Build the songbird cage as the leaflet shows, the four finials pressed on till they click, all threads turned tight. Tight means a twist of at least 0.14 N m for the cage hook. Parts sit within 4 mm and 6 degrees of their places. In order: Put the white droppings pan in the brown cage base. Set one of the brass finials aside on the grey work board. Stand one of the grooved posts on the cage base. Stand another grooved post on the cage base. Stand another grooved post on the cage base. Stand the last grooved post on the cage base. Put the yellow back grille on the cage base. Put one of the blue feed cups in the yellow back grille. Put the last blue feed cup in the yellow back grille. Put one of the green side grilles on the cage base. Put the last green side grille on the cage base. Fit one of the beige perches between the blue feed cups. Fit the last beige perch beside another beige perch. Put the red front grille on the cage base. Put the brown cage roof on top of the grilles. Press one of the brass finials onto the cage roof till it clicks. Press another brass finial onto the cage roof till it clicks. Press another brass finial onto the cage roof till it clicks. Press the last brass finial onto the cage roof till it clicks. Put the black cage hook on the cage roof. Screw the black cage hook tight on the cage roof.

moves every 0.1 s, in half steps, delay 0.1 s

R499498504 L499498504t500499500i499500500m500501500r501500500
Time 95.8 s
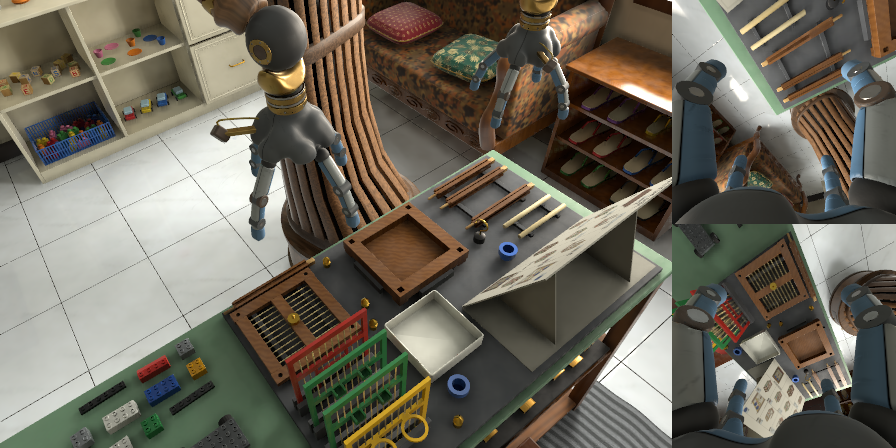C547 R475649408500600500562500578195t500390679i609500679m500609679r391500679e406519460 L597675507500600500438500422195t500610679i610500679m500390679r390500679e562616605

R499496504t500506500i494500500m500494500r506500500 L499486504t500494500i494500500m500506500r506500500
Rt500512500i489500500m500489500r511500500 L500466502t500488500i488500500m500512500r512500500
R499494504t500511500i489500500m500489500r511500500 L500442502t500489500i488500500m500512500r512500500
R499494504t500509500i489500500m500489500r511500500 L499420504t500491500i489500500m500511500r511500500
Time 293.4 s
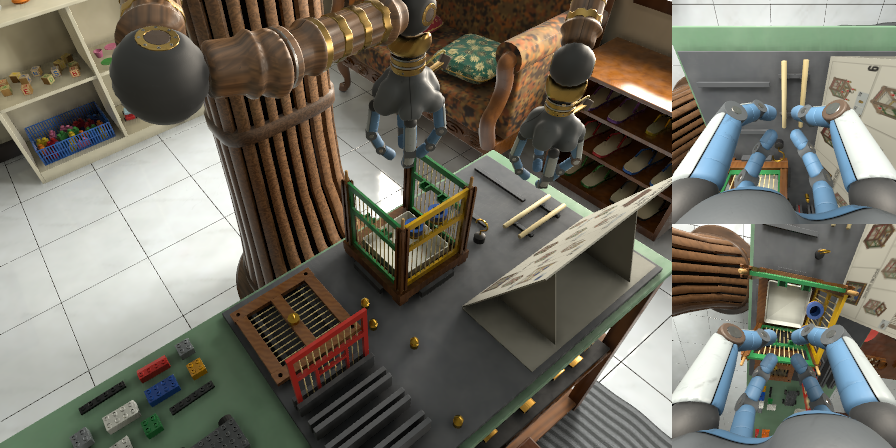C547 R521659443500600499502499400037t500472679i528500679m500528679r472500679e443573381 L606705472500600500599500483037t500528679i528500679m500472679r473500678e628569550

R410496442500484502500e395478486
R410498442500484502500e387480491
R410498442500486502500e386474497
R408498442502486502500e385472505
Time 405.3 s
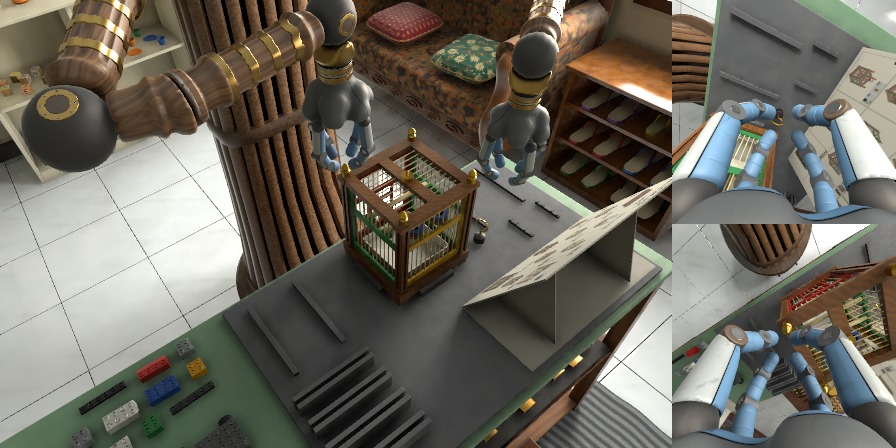C547 R492659442501600501577500436031t500475679i525500679m500525679r475500678e408591382 L583696463500600501597500524040t500530679i530500679m500470679r470500679e615612563

R456492427e415466507 L480554449496512499500
R449504422e405474515 L482542457496510499500
R445510419e404476521 L489528473498506498500
R444512417 L493516484498504500500
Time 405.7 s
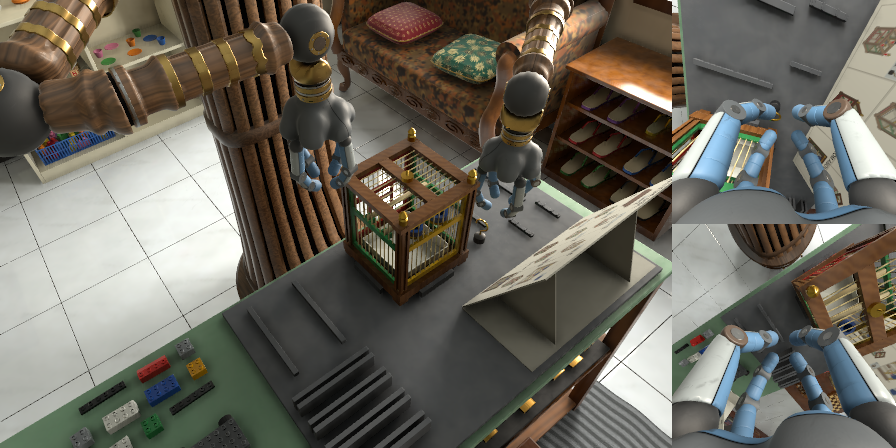C547 R483658425501600501577500436031t500475679i525500679m500525679r475500678e389583384 L579708452500600501599500515040t500530679i530500679m500470679r470500679e611617550

R446512417 L497506493498502500500
R445510419
R447508420498500502500e438476524
R448508418e444476523
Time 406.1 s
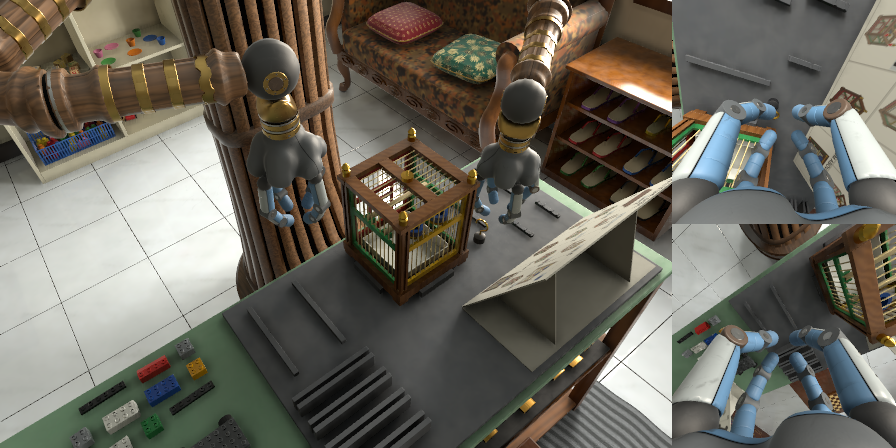C547 R470661407501600501577500436031t500475679i525500679m500525679r475500678e369579390 L579710451500600500599500514040t500530679i530500679m500470679r470500679e610618548

R453500421e455478521
R459490424e464478517
R466484436e475478511
R476482450
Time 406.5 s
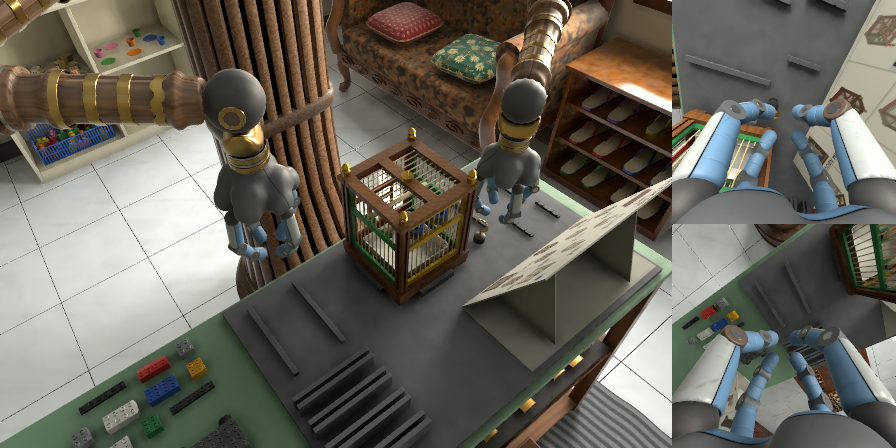C547 R460660389500600501577500436031t500475679i525500679m500525679r475500678e358574395 L579710451500600500599500514040t500530679i530500679m500470679r470500679e610618548

R486482469
R493486482
hold
hold
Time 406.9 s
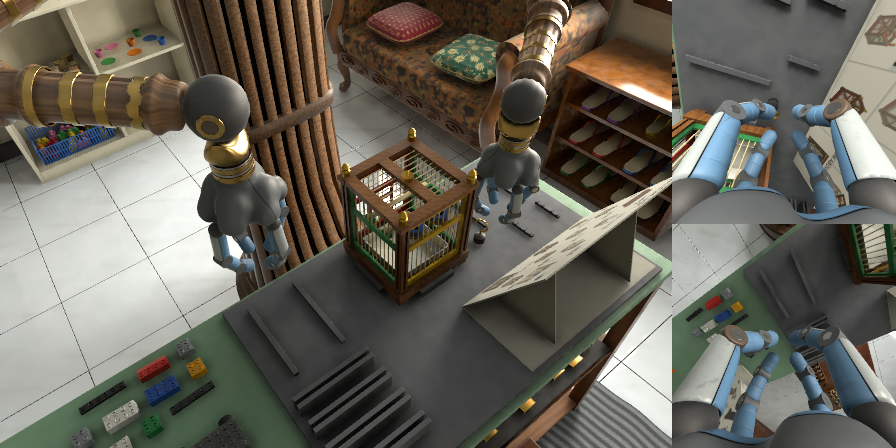C547 R457657382500600501577500436031t500475679i524500679m500525679r475500678e355571397 L579710451500600500599500514040t500530679i530500679m500470679r470500679e610618548

hold
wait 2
R503498505 L502498502
hold
L501500504
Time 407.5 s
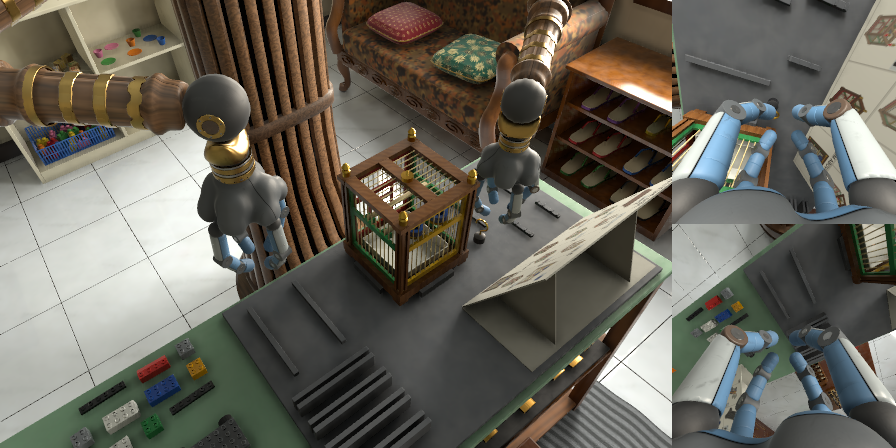C547 R457657382500600500577500436031t500475679i524500679m500525679r475500678e355571397 L579709451500600500599500514040t500530679i530500679m500470679r470500679e611618548

hold
hold
L495504503
L489512504
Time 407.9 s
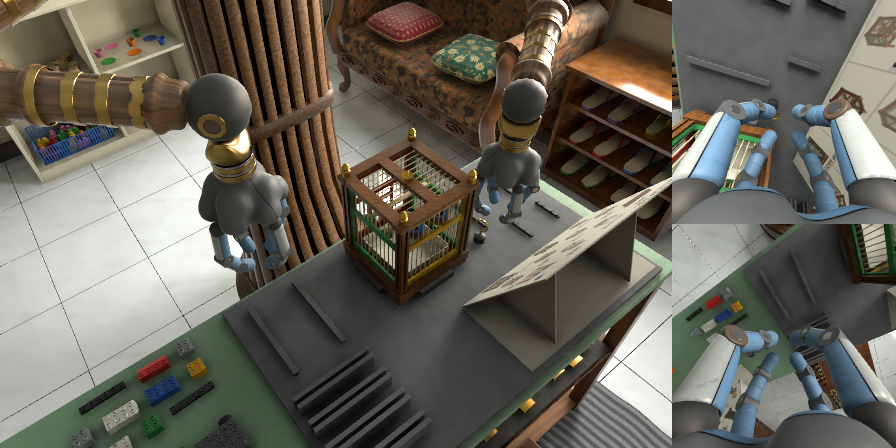C547 R458657382500600500577500436031t500475679i524500679m500525679r475500678e355571397 L579710451500600500599500514040t500530679i530500679m500470679r470500679e611618548

L481524504
L474536505
L474546507
L478550508
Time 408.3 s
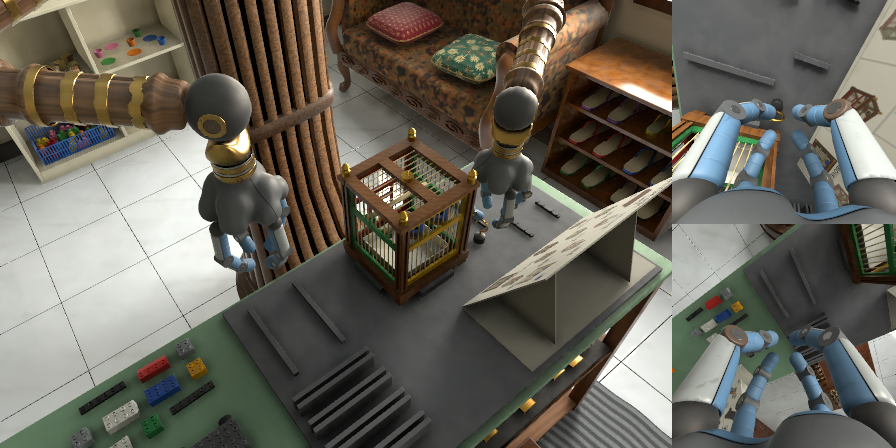C547 R458657382500600500577500436031t500475679i524500679m500525679r475500678e355571397 L575715451500600500599500514040t500530679i530500679m500470679r470500679e608621547

L487550505
L493548503
L499542504
L499538504
